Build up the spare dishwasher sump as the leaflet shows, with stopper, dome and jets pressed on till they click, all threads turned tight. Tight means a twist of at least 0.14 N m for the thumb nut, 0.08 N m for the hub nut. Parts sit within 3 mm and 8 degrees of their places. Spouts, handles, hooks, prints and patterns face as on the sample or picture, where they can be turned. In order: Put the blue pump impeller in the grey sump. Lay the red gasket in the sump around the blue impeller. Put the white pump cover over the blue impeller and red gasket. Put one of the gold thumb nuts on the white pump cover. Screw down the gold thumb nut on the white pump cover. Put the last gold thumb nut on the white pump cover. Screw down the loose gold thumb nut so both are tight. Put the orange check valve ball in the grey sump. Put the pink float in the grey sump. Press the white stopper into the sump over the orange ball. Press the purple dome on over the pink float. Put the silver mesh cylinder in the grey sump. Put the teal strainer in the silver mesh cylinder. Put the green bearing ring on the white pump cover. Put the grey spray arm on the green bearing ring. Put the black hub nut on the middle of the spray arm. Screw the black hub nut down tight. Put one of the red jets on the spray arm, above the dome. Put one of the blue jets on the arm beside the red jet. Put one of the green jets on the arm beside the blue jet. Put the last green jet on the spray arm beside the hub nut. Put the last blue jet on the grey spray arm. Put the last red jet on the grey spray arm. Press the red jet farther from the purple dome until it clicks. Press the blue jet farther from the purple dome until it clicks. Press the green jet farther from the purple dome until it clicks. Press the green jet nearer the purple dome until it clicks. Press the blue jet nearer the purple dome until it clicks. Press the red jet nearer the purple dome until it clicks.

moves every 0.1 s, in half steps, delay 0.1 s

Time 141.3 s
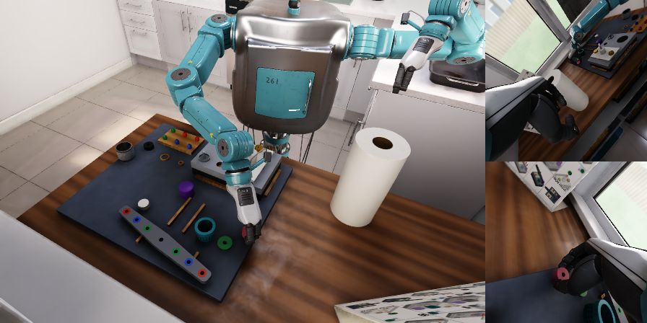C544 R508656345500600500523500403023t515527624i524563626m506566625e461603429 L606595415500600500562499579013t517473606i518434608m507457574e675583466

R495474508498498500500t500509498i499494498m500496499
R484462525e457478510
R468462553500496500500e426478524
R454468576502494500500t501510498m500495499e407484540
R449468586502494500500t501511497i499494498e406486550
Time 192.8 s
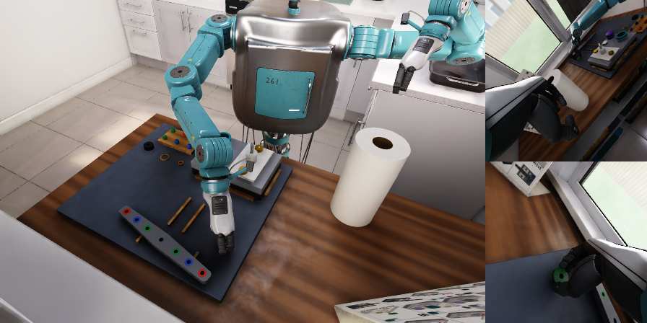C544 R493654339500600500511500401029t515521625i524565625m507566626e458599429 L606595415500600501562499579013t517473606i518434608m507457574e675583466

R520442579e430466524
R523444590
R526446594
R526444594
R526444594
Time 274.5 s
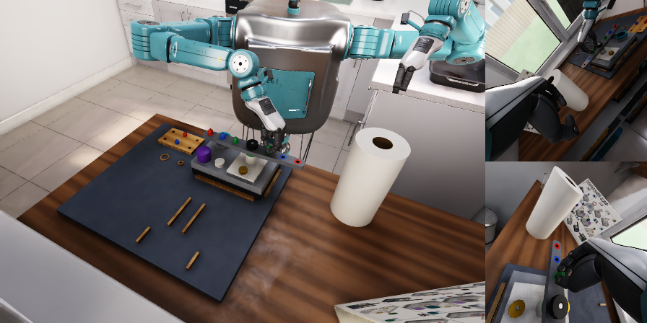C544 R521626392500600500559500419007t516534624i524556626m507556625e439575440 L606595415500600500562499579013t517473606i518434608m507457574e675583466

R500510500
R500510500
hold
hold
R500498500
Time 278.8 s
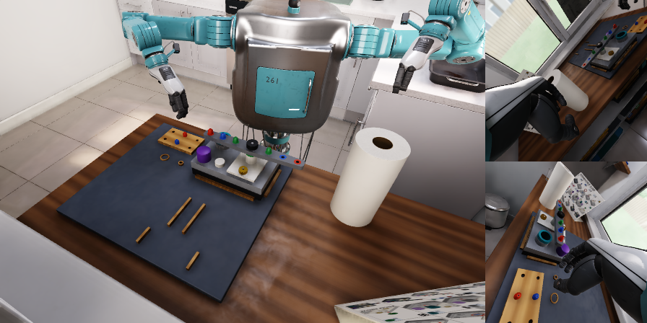C544 R450628431501600500559499419024t515527625i524567626m507566626e409591516 L606595416500600500562500579013t517473606i518434608m507457574e675584466

R486590505
R496576502
R500552502
R502526500
hold
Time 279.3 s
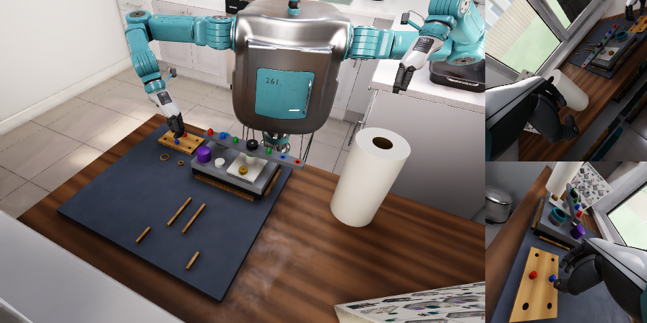C544 R447647432500600500559500419024t515527625i524567626m507566626e409591518 L606595415500600500562499579013t517473606i518434608m507457574e675583466

R500500500
hold
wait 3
R500514500
R500528498
R500536498
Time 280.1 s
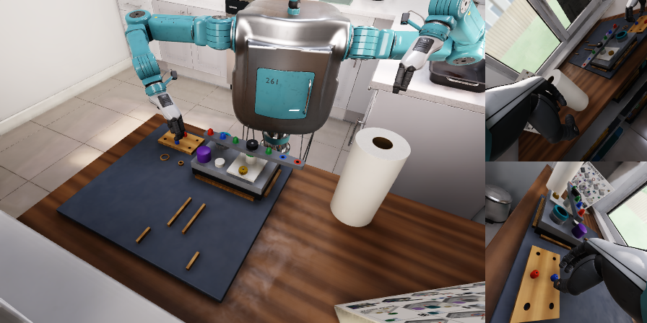C544 R447649432500600500559500419024t515527625i524567626m507566626e409591518 L606595415500600500562499579013t517473606i518434608m507457574e675583466

R500532500
R500520500
R500506500
Ri500500499
hold
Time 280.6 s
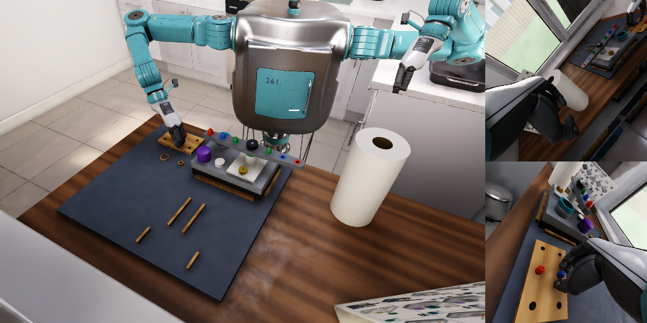C544 R447654432500600500559500419024t515527625i524566625m507566626e409591517 L606595415500600500562499579013t517473606i518434608m507457574e675583466

Rt500501499
Rt500507499i500496500m500494499
Rt500506500m500494500
Ri500496500m500495500
Rt500504500i500496500m500495500
Rt500505500i500496500m500494500
Rt500506500i500496500m500495500
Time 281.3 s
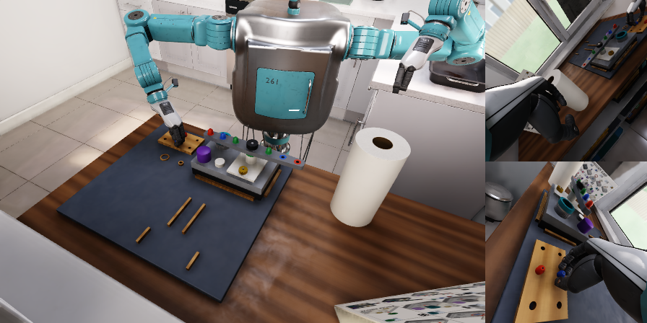C544 R447654432500600500559500419014t515532625i524561625m507560625e409591517 L606595416500600500562500579013t517473606i518434608m507457574e675583466

Rt500506500i500495500m500499500
Rt500501499i500495500
Rt500505499i500499500m500497499
Rt500509497i499499499m499495498
Rt501511497i499498499m499494498
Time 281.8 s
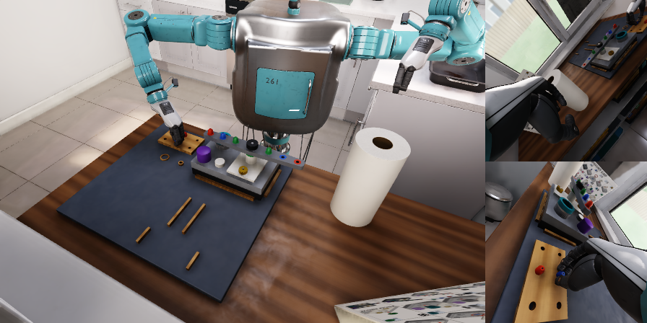C544 R447654432500600500559500419008t515533625i524557626m507557626e409591517 L606595415500600500562499579013t517473606i518434608m507457574e675583466

Ri499497499
R500490500m500495498
R500470500
R500442500
R500414500
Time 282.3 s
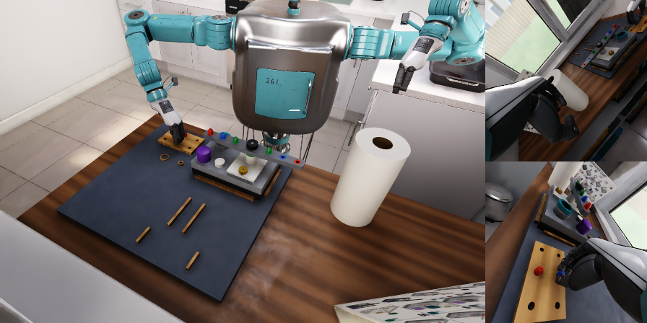C544 R447650432500600500559500419007t516535625i524558626m506556626e409591518 L606595415500600501562499579013t517473606i518434608m507457574e675583466

R504398498e500504498 Le500498500
R509392493
R525398486
R550414474
R575440462
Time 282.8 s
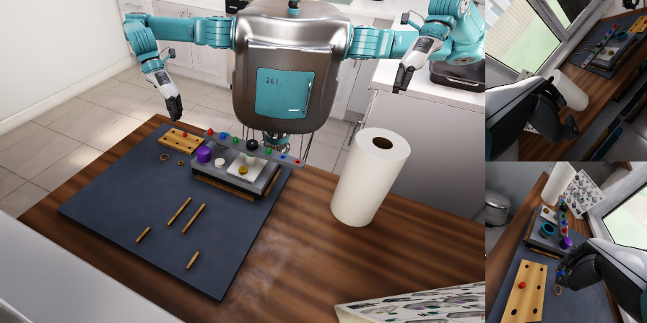C544 R451624430500600500559500419007t516535625i524558626m506556626e408589511 L606595416500600500562499579013t517473606i518434608m507457574e675583466

R590468452
R598488448t500508498i499496498
R600496448e515462386
R600498448e525460388 Le500496506
R600500448e537462389
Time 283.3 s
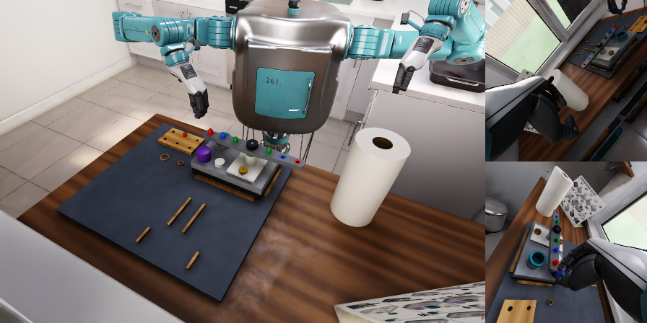C544 R475617417500600500559500419007t515535625i524558625m506556626e409579482 L606595415500600500562499579013t517473606i518434608m507457574e675582466

R600502448
R600500446
R600498448
R600500450
R598500448e581480413
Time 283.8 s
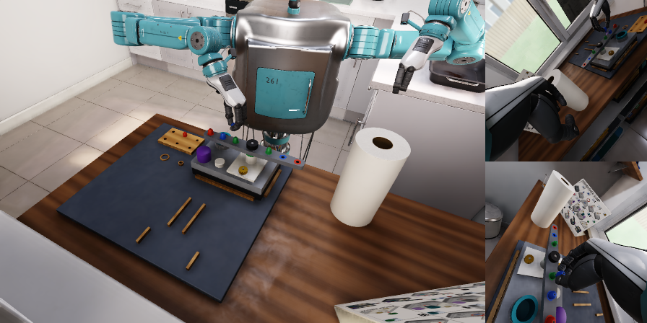C544 R502617403500600500559500419007t515535625i524558625m506556626e425573454 L606595416500600500562499579013t517473606i518434608m507457574e675583466

R598500448e584480423
R596502450e586488429
R592506452e587494439
R573514462
R540528477
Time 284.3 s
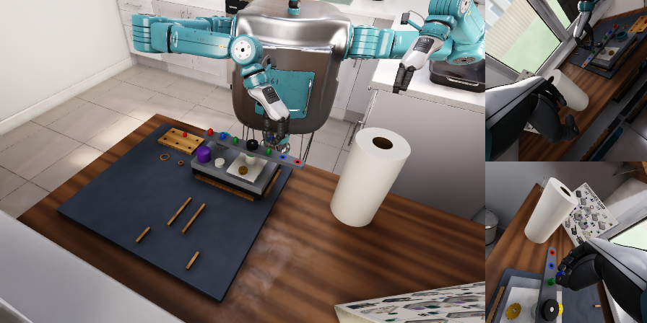C544 R525617391500600500559501419007t515535625i524558625m506556626e443570438 L606595415500600500562499579013t517473606i518434608m507457574e675583466

R513530491
R502516498
R500504500500500500500
hold
hold
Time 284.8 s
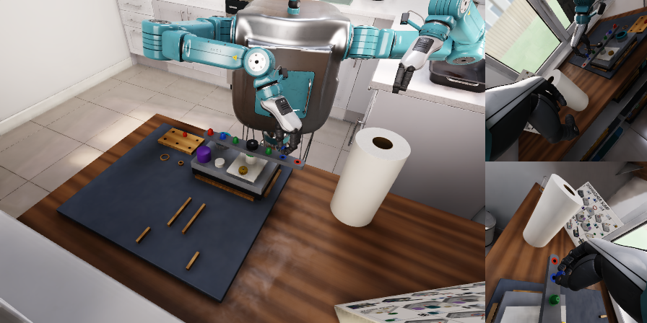C544 R530622388500600500559500419007t515535625i524558625m506556626e448572435 L606595415500600500562499579013t517473606i518434608m507457574e675583466

hold
hold
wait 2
R498504498
R498508498
R500512498
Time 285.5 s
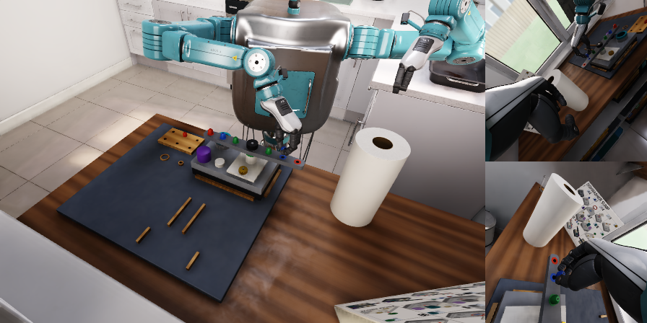C544 R530623387500600500559500419007t515535625i524558625m506556626e448573435 L606595415500600500562499579013t517473606i518434608m507457574e675583466

R500512500t499508498
R500512500
R500512500
R500512500
R500512500
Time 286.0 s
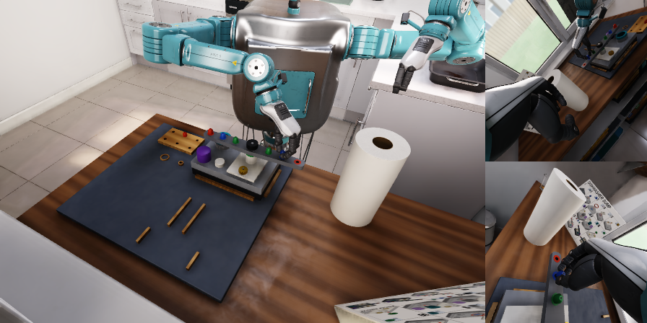C544 R530626387500600500559500419007t515535625i524557625m506556626e448574434 L606595415500600500562499579013t517473606i518434608m507457574e675583466

R500510500
R500510500
hold
hold
R500498500
